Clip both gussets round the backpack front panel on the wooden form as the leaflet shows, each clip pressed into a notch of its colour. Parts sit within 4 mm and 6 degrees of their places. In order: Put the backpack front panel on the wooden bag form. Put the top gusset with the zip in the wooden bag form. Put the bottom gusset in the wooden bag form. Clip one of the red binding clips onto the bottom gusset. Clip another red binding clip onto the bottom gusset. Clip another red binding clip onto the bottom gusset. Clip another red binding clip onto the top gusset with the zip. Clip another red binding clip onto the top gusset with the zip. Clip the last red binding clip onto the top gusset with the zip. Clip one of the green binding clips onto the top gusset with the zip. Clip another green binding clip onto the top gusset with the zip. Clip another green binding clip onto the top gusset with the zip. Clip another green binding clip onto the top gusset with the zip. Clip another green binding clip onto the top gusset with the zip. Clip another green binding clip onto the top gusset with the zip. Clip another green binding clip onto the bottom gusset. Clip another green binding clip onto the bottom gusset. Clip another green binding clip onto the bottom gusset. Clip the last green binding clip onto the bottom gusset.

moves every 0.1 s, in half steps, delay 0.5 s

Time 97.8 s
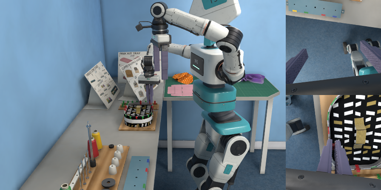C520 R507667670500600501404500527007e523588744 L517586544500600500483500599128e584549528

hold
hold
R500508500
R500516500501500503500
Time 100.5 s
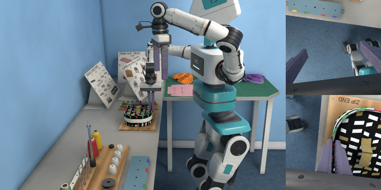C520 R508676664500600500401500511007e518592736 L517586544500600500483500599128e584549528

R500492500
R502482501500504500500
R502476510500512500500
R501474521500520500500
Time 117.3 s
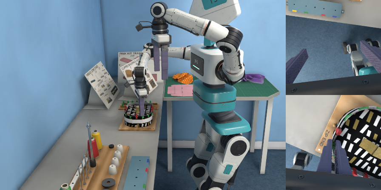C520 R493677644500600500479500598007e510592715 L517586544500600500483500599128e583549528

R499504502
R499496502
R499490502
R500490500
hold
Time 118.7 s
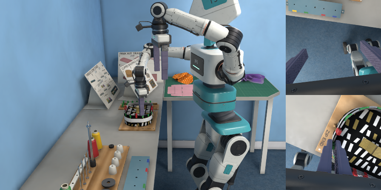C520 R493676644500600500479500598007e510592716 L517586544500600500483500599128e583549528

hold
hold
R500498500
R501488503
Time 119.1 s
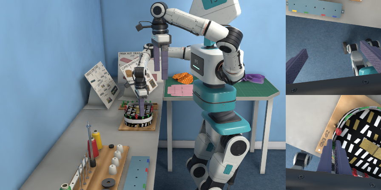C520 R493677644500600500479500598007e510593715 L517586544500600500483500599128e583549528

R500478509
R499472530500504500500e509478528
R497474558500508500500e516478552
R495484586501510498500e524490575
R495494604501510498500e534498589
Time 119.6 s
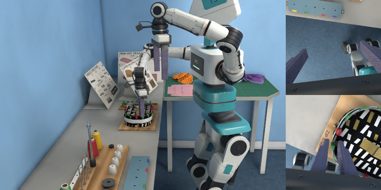C520 R493677644500600500479500598021e510593715 L517586544500600500483500599128e583549528

R497500609500512500500e542502590
R497500611500512500500e548506586
R497500611501512498500e554504583
R495500610503510499500
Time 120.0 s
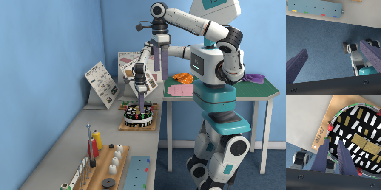C520 R493671651500600500482500598021e512589722 L517586544500600500483500599128e583549528

R495500610503510499500
R495504610502512501500
R497514605500512500500
R497528600501512498500
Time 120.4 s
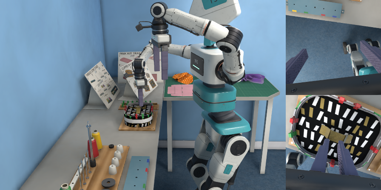C520 R492671675500600499491501600021e522589743 L517586544500600500483500599128e583549527

R494548592503512499500
R495560582502510501500e535514523
R497550563502508501500
R498532541502506501500
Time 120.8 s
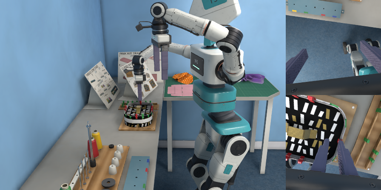C520 R490671700500600500500500600021e535592759 L517586544500600500483500599128e583549527

R500518520
hold
hold
hold
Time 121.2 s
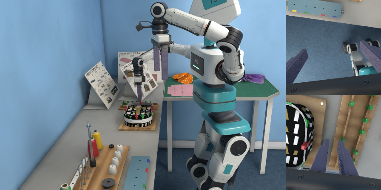C520 R490681720500600500508500600021e546596767 L517586544500600500483500599128e584549527

hold
R500506500
R500514500
R500520500
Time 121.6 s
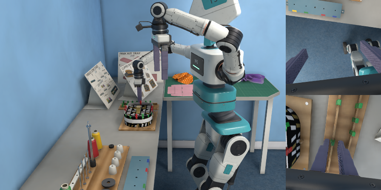C520 R490685726500600500511500599021e548597768 L517586544500600500483500599128e583549528

R500524500
R500520500
R498510499
R500504500
hold
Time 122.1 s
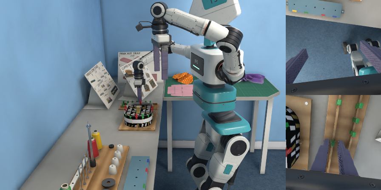C520 R489687726500600500511500599021e547598768 L517586544500600500483500599128e583549528

hold
R500500500498500499479
hold
hold
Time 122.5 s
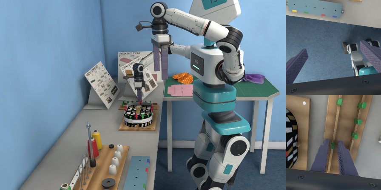C520 R489691726500600500511500599021e546598768 L517586544500600500483500599128e583549528

hold
hold
hold
R500498500
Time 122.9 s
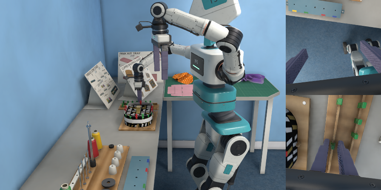C520 R489691726500600500511500599021e547599768 L517586544500600500483500599128e583549528

R500490500
R499478497500498500500
R501460487500490500500
R506442474500484500500
R509436453500480500500
R509438434500474500500e476478484
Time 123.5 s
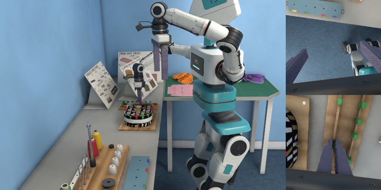C520 R489691726500600500511500599007e547599768 L517586544500600500483500599128e583549528

R511444419501472498500e462470473
R513452411501472498500
R515466407500472500500
R515480403498472499500
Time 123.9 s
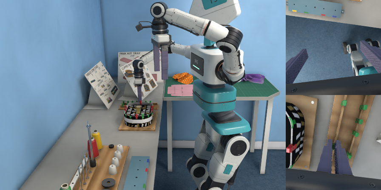C520 R490682723500600500504500600007e548597768 L517586544500600500483500599128e583549528

R516492399498474499500
R515498397500474500500
R515500397500472500500e443486429
R515500397498472499500e448488427
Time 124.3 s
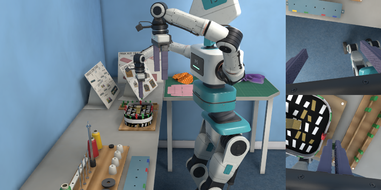C520 R492670706500600500483500599007e540591763 L517586544500600500483500599128e583549528

R514500399497472501500e454490423
R514502399497472501500
R513504407498474499500
R511510419498476499500
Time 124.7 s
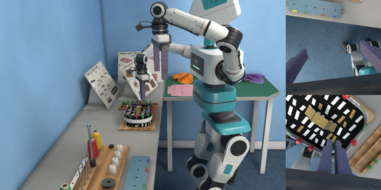C520 R496667684500600501463499593007e527589750 L517586544500600500483500599128e583549528

R508514446497482501500
R505514471497488501500
R501508489
hold
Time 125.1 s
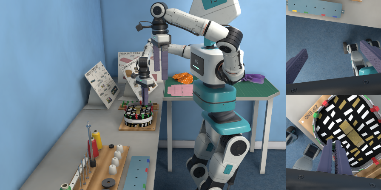C520 R499667661500600501444499583007e516586732 L517586544500600500483500599128e583549528

R500500500
hold
R500502500
R502508501
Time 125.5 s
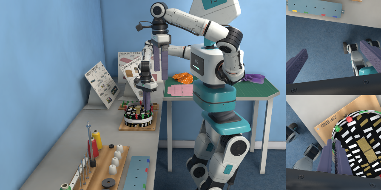C520 R501670648500600500432500574007e512588721 L517586544500600500483500599128e583549528

R501514503502500501500
R501522503
R500528500e497508492
R500530500e498508499
R500526500e498512499
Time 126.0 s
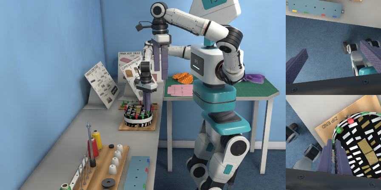C520 R501670647500600499432501573007e512589721 L517586544500600500483500599128e583549528

R500518500e499506497
R501520503e499508497
hold
hold
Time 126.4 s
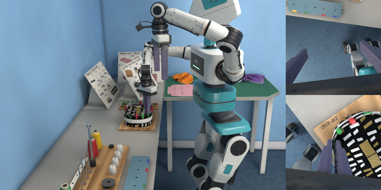C520 R502676648500600500432500573007e511590720 L517586544500600500483500599128e583549528

R501512503
R501506503
R502498501
R502492501
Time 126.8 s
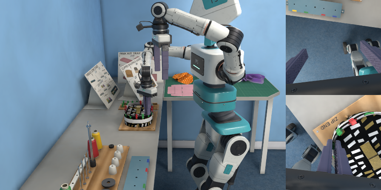C520 R502677648500600500432500573007e511591720 L517586544500600500483500599128e584549527

R500490500
hold
hold
hold
R500502500
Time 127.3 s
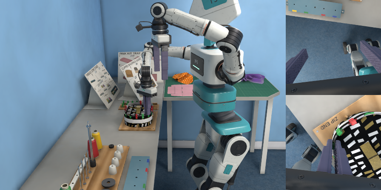C520 R502677648500600500432500573007e511591720 L517586544500600500483500599128e583549528

R500506500
R500508500
R500508500500500500514
hold
hold
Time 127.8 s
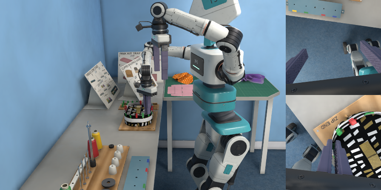C520 R502676648500600500432500573007e511591720 L517586544500600500483500599128e583549528

hold
hold
hold
R500498500
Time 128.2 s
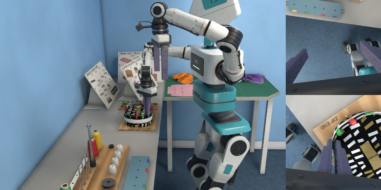C520 R502677648500600500432500573007e511591720 L517586544500600500483500599128e583549528

R499492502
R499482506500502500500
R502474523500510500500
R503472546500516500500
R504480572500520500500
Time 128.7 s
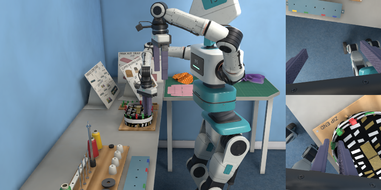C520 R502677648500600500432500573021e511592720 L517586544500600500483500599128e583549528

R507492594500526500500e538494584
R507498603501528498500e548496591
R508500605501528498500e557500591
R508500605501528498500
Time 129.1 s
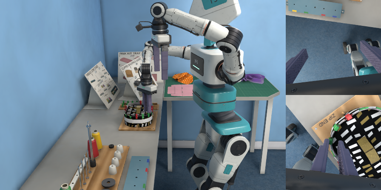C520 R502673651500600500436500577021e512590723 L517586544500600500483500599128e583549528

R508502605501528498500
R505502606502526501500
R506502605502526501500
R507510603503528499500
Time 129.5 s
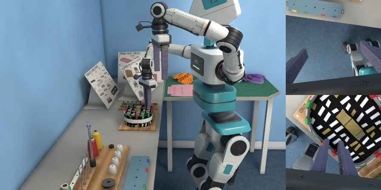C520 R503671672500600500452500588021e521588741 L517586544500600500483500599128e583549528

R506522600503528499500
R507534598501528498500
R506542596501528498500
R506544591502526501500
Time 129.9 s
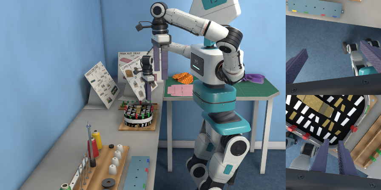C520 R504671696499600499472500596021e537591760 L517586544500600500483500599128e583549528

R505540584502524501500
R503530563502518501500
R504520539502512501500
R502510519
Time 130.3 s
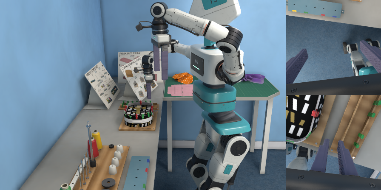C520 R506677718501600499494501600021e555597772 L517586544500600500483500599128e583549528

hold
hold
hold
R498506499
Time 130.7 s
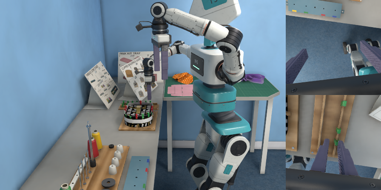C520 R507685735500600500510500600021e567600776 L517586544500600500483500599128e583549528

R498514499
R500520500
R500524500
R500518500
R500512500
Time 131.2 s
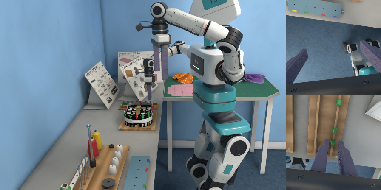C520 R507685736500600500511500599021e568601776 L517586544500600500483500599128e583549528

hold
hold
R500500500500500500479
hold
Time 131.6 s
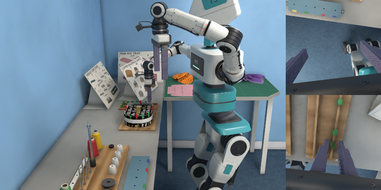C520 R507690736500600500511500599021e567601776 L517586544500600500483500599128e583549528

hold
hold
hold
hold
R500498500
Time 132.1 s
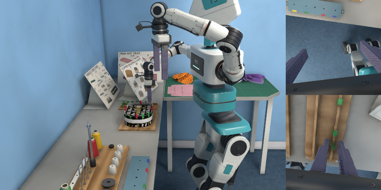C520 R507691736500600500511500599021e566601776 L517586544500600500483500599128e583549528

R500486500500498500500
R499472497500494500500
R500456487500484500500
R501446474500474500500
R501452450499468497500
R500462429499464497500e453484487
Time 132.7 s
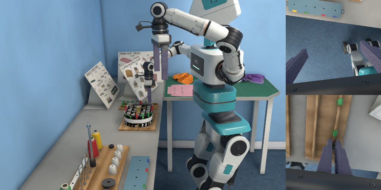C520 R507691736500600500511500599007e566601776 L517586544500600500483500599128e583549528

R498466420500462500500e443476480 Le501496498
R499466418500462500500
R499466418500462500500
R499468418498462499500
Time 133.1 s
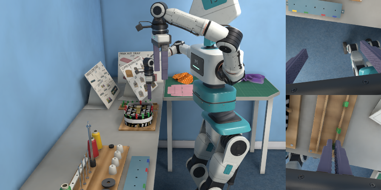C520 R507682733499600500499500600007e567600776 L517586544500600500483500599128e583549528

R500472416498462499500
R502478417498462499500e438474458
R501488414498462499500e434476447
R499496413500462500500e433478440
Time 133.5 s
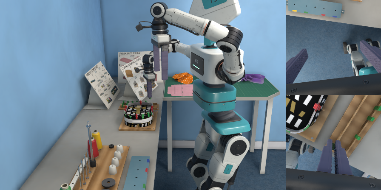C520 R507674716500600501471499596007e555596772 L517586544500600500483500599128e584549527

R500500411500462500500
R500500411497462501500
R500500411497462501500
R499500413497462501500
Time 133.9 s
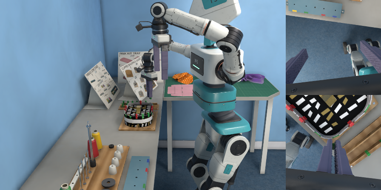C520 R507667697500600501444500583007e541591763 L517586544500600500483500599128e584549527

R500504416498462499500
R499506422498464499500e464498430
R499514446499472502500e477498450
R499518473499480502500
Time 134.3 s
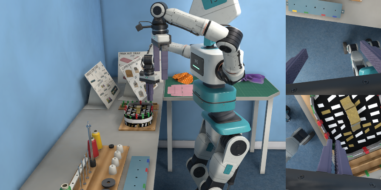C520 R507667678500600501422500562007e526587749 L517586544500600500483500599128e584549528

R501512489
hold
hold
hold
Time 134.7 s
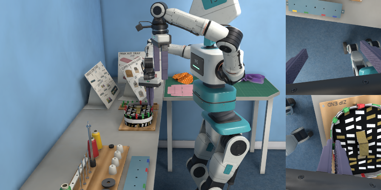C520 R507668659501600501407500537007e516587732 L517586544500600500483500599128e584549528

R499506502
R499514502
R499524502
R500528500
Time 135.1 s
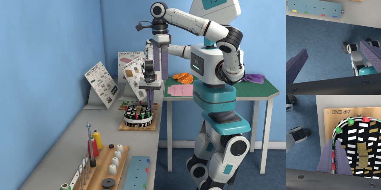C520 R507670655500600500404500529007e514587728 L517586544500600500483500599128e583549528

R502528501
R502526501
R500518500
R500518500
hold
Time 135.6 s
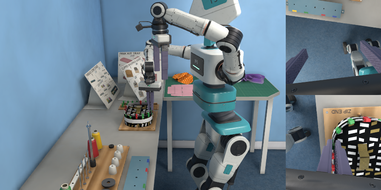C520 R507673655500600500404500529007e514589728 L517586544500600500483500599128e583549528

hold
R500512500498498499500
R500504500
R500496500
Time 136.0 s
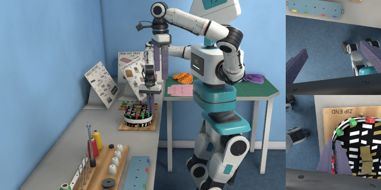C520 R507677655500600500404500529007e514591728 L517586544500600500483500599128e583549528

R500490500
R500490500
hold
hold
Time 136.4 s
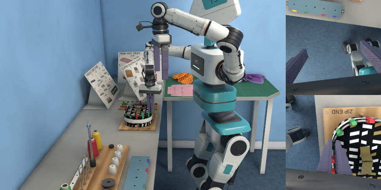C520 R507677655500600500404500528007e514591728 L517586544500600500483500599128e584549528

hold
R500502500
R500506500
R500508500
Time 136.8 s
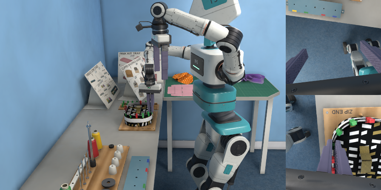C520 R507676655500600500404500528007e514591728 L517586544500600500483500599128e583549528

R500506500500500500514
hold
hold
hold
hold
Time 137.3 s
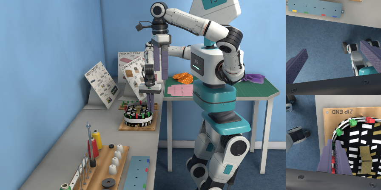C520 R507676655500600500404500528007e514591728 L517586544500600500483500599128e583549528

hold
hold
R499488502500502500500
R496476505500506500500
